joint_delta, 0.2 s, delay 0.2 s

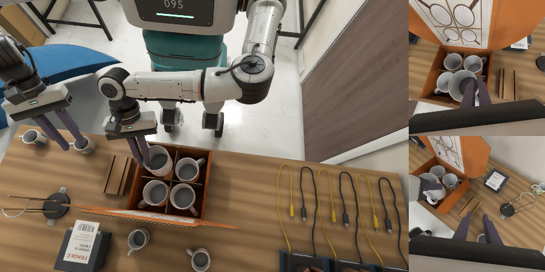R joints 86 74 -78 122 -98 70 23, 483 -268 1000, 45 22 -87, 45 -89 0, 35. L joints 94 -4 -97 86 -115 91 106, 506 -66 948, 49 13 -86, 26 -97 0, 9. Torso joints 364. Base. Camera 629 123 1559, -35 -2 -94, -11 99 2

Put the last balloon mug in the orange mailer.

R503500502500503503500500 L446491444479453451522491 T498 B500500500
